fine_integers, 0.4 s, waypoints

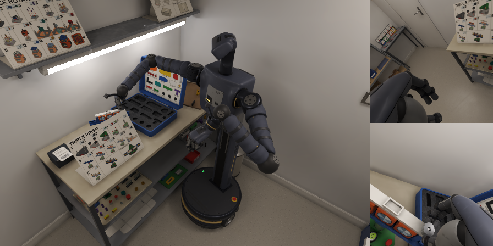R 477 -551 210, 1 0 -100, -20 -98 0, 17, tips 14 31 124, 24 64 125, 6 63 125, -10 43 56, -22 42 51. L 438 203 388, 0 0 -100, -94 34 1, 21, tips 15 -29 125, 24 -65 125, 7 -65 125, -10 -41 66, -21 -39 60. Base. Camera 995 766 1192, -50 -58 -64, -77 64 2
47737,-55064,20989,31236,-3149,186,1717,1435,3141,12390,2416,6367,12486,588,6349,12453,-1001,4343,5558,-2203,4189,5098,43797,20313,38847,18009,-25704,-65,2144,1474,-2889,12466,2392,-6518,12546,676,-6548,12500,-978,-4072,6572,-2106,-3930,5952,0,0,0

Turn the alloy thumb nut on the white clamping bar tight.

47735,-55112,20953,30696,-6658,50,2197,1438,2812,12403,2384,6674,12495,590,6636,12471,-1031,4286,5571,-2149,4151,5100,43781,20223,38887,18005,-25704,-67,2154,1461,-2843,12488,2406,-6562,12583,677,-6534,12493,-980,-4071,6573,-2169,-3939,5898,-4,-1,-2
